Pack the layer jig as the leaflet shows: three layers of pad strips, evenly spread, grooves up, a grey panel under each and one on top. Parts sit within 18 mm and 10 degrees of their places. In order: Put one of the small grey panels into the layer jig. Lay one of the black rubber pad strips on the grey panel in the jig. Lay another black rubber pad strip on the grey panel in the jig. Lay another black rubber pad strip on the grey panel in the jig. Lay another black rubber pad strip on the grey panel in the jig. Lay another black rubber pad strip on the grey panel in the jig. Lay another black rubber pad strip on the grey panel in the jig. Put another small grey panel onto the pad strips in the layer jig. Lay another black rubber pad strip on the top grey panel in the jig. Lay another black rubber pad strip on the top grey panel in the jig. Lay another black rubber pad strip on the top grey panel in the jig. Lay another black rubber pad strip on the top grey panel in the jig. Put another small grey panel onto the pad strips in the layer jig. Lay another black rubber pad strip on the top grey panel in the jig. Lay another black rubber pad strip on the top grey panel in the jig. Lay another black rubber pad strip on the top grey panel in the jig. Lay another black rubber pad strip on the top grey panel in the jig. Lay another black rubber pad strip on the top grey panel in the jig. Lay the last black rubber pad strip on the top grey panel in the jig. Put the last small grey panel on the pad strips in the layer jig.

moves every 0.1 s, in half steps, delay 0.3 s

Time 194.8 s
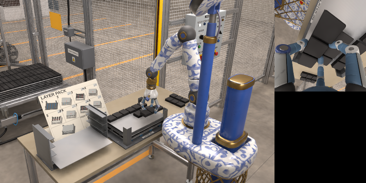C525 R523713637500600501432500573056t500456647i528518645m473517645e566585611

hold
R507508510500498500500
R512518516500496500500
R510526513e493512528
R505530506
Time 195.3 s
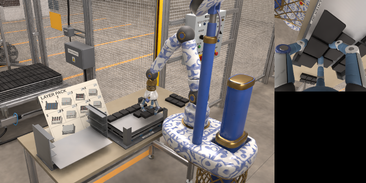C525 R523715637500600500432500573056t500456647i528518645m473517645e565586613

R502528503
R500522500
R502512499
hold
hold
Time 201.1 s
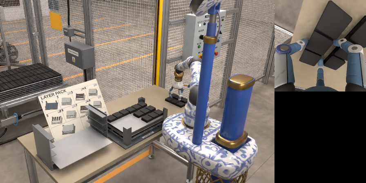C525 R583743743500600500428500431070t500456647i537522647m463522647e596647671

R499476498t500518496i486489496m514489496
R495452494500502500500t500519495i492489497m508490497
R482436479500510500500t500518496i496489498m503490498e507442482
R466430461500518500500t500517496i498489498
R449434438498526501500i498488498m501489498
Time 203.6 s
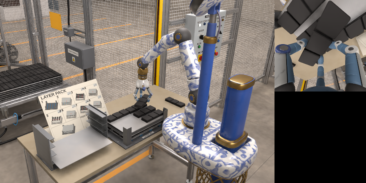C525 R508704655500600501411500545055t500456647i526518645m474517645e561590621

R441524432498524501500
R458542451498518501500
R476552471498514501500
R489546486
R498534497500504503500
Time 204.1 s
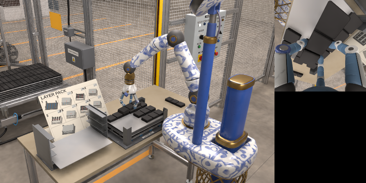C525 R489704633501600501427500568055t500456647i526517645m474517645e550592615

R502518499
R500504500500500500500
R500498500
hold
hold
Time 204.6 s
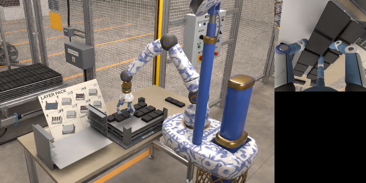C525 R485715628500600500432500574055t500456647i526517645m474517645e543597616

hold
R495508496500498500500
R490520493500494500500
R492528493
R498530497
R502526499
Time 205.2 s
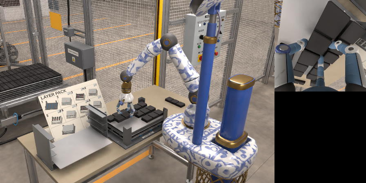C525 R485715628500600500432500573055t500456647i526517645m474517645e542597616

R500520500
R500510500
hold
hold
Rt500510499i500496500m500496500
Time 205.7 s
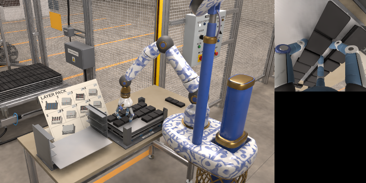C525 R484723627500600500430500572055t500456647i526517645m474517645e538601617

R500498500t500499500i499500500m500500501
R500496500i501500500m499500500
R500494500t500499500i502500500m498500500
R500494500t500499500i503500500m497500500
R500490500t500499500i504500500m496501500
R501476502t500496500i513504501m488505500
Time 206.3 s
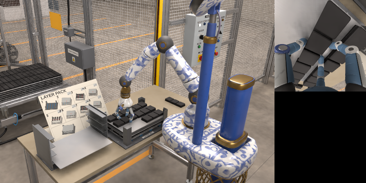C525 R484722627500600500430500572058t500453647i526519645m474518646e538601617

R505460504498496501500t500496499i515505501m485506500
R518444517498488501500i511504501m490504500
R534436535500480500500t500501500i504501501
R552448556500474500500t500504500
R568466574500470500500t500505500
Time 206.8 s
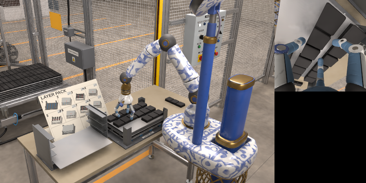C525 R484716628499600500428500570079t500448646i539523646m461523646e541598617

R580486587502466499500m500500501
R586500591500462497500
R584508592500460497500
R584512592500458500500
R587514592500456500500
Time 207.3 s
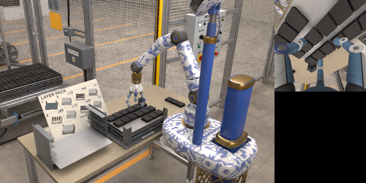C525 R502706647499600500412499547079t500452646i541523647m459524646e557591619

R587514592502456499500
R586514591502456499500
R586516591502456499500
R587516592502456499500e552524549
R584514592502458499500e553528548
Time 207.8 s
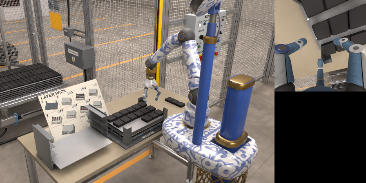C525 R525709672499600499400499508079t500453646i541523647m459524647e569592630

R587514592503458500500e554532545
R586514591503458500500e552536543
R586518591502460499500e551542544
R583522590502462499500
R579532586503464500500
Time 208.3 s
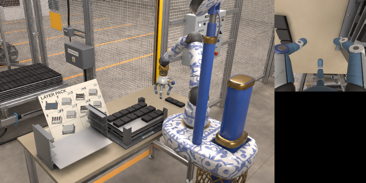C525 R549714697499600499406499467078t500453646i541523647m459524647e584600643

R573540578504468499500
R556550561503474498500
R536554541502480499500
R516548521503488500500
R505536506
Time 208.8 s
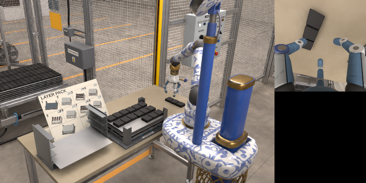C525 R571722720499600499422499438078t500453646i541523647m459524647e597614656

R498518501
R497504500502500499500
hold
hold
hold
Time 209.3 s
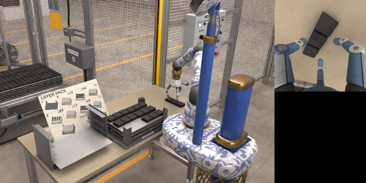C525 R575732724499600500427499432078t500453646i541523647m459524647e599624661

hold
R497518500t500494500i505503500m495503500
R497534500t500493500i506504500m494503500
R498542501
R500542500
R500534497
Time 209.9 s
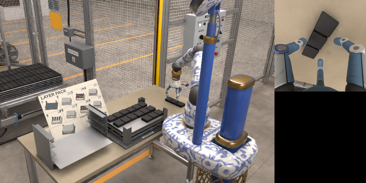C525 R574734724500600500427500432084t500450646i543525647m457525647e599624662

R499524498
R500514500
hold
hold
hold
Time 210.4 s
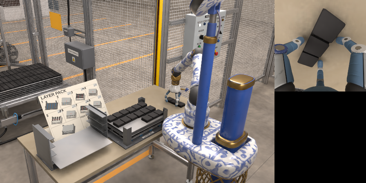C525 R574743724500600500427500432092t500446646i547527647m454527647e598630665

hold
Rt500503500i498499500m502499500
Rt500509500i493496500m507496500
Rt500512500i490494500m510494500
Rt500512500i490494500m510494500
Rt500499500i490494500m510494500
Rt500502499i498498499m503498499
Rt500508499i493495498m507495498
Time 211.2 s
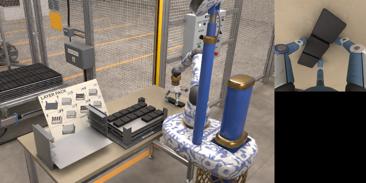C525 R574744724500600500427500432078t500453646i541524647m459524647e598630665

Rt500516498i490493497m510492497
R500494500t500516497i488491496m512490496
R499474498t500518496i487489496m513488496
R498450497500504500500i489488496
R494422489499512498500t500516497i492488498m507490498
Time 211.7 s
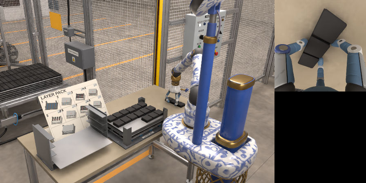C525 R574744724500600500427500432066t500456646i534521646m466521646e598630665

R487404480499522498500i495489498m506489498
R473404460500528500500
R461412444500530500500i489491496m511491496
R449430428498532501500
R439448416498534501500
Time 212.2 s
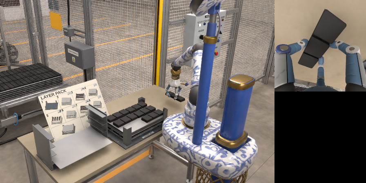C525 R573728722500600500421500439059t500457646i529519645m471519645e597619659

R432466406497536500500i494491497m506491497
R430478400497536500500i497491498m503491498
R429486398498538501500
R429490398498540501500i498490498m501490498e464466449
R427490397497540500500
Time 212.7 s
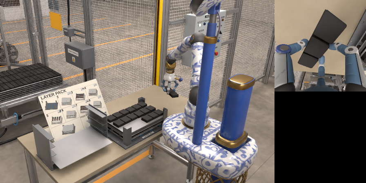C525 R558711701500600501406501467052t500457647i523519644m477519644e588600643

R427490397496540501500i498489498
R427490397497540502500
R429492398498540501500i499488498m501489498
R429492398498540501500
R429490398498540501500
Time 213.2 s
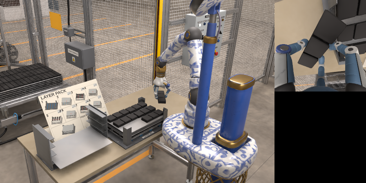C525 R539708674501600501400501503053t500457647i524519644m476519644e577590628

R429490398497540500500
R427492397497538500500t500517496i500488498m500490499
R427494397498536501500
R429496398498534501500
R431504402498532501500i500489499m499489499
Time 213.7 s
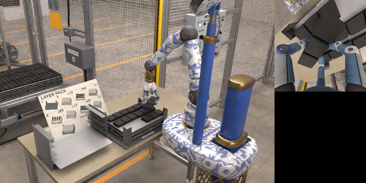C525 R520705646501600501409500540053t500456647i524518644m476518644e568586615

R436516408498530501500
R449528426498524501500
R462536446498518501500
R478538471498510501500i501488498m498489499
R492532489e478514514
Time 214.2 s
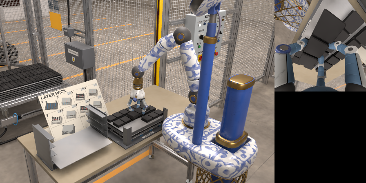C525 R501706620501600501426500567053t500456647i524518645m476518644e558587609

R500518497
hold
hold
hold
R496510495498500501500
